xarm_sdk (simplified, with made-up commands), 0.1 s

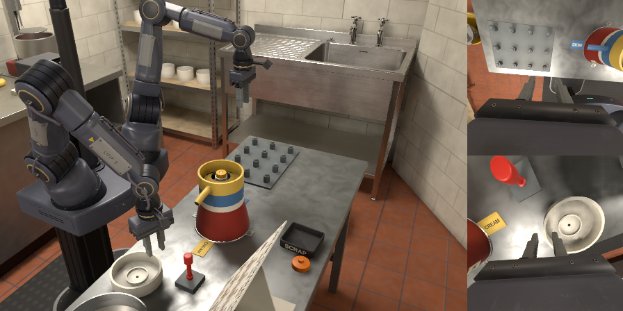R 399 -191 76, 0 0 -100, -37 -93 0, 28. L 399 351 316, 0 0 -100, 0 -100 0, 40. Base. Camera 977 -809 839, -41 77 -50, 88 47 -1
right.set_servo_cartesian([399.3, -190.9, 75.8, 180.0, -0.2, -21.8])
right.set_gripper_position(216)
left.set_servo_cartesian([398.8, 350.9, 315.9, 180.0, 0.1, 0.2])
left.set_gripper_position(310)
base.move(0.0, 0.0, 0.0)

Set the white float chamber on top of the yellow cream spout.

right.set_servo_cartesian([399.1, -191.2, 70.4, 180.0, -0.2, -21.8])
left.set_servo_cartesian([398.9, 351.1, 316.0, 180.0, 0.1, 0.2])
base.move(-0.2, 0.2, 0.0)
